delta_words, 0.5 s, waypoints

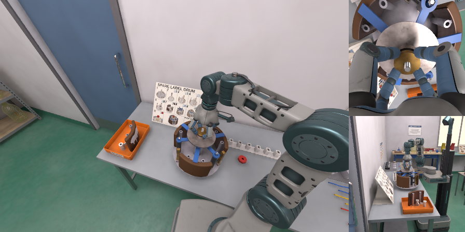R 138 492 387, 1 100 0, -98 0 -20, 42, tips 0 -30 157, 31 0 157, 0 32 157, -31 0 157. Base. Camera 739, 0 71 70, 100 0 0

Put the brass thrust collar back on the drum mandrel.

R down 5 open 2t500498500i502500500m500502500r498500500 B500500500
